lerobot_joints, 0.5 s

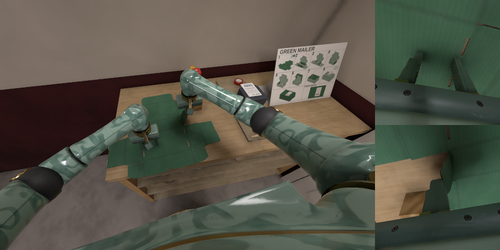R joints 57 19 -55 76 80 -112 79, 558 -140 72, 17 0 -98, 0 100 0, 0. L joints 52 18 -67 85 87 -112 95, 452 71 15, 1 -2 -100, 1 100 -2, 50. Torso joints 403. Base. Head -15 53. Camera 115 -20 572, 58 -15 -80, -26 -97 0
{"right_j1.pos": 56.6, "right_j2.pos": 18.7, "right_j3.pos": -54.6, "right_j4.pos": 76.1, "right_j5.pos": 79.7, "right_j6.pos": -111.6, "right_j7.pos": 78.8, "right_grip.pos": 0, "left_j1.pos": 52.4, "left_j2.pos": 17.6, "left_j3.pos": -67.2, "left_j4.pos": 85.4, "left_j5.pos": 86.7, "left_j6.pos": -111.9, "left_j7.pos": 94.7, "left_grip.pos": 45, "t1.pos": 402.7, "forward.pos": 0.0, "left.pos": 0.0, "turn_left.pos": 0.0, "pan.pos": -15.0, "tilt.pos": 53.0}

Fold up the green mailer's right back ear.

{"right_j1.pos": 55.3, "right_j2.pos": 11.9, "right_j3.pos": -54.7, "right_j4.pos": 69.4, "right_j5.pos": 74.9, "right_j6.pos": -102.1, "right_j7.pos": 75.2, "right_grip.pos": 0, "left_j1.pos": 51.4, "left_j2.pos": 17.8, "left_j3.pos": -66.8, "left_j4.pos": 84.8, "left_j5.pos": 85.7, "left_j6.pos": -110.0, "left_j7.pos": 92.6, "left_grip.pos": 45, "t1.pos": 402.2, "forward.pos": 0.0, "left.pos": -0.1, "turn_left.pos": 0.0, "pan.pos": -14.9, "tilt.pos": 53.0}
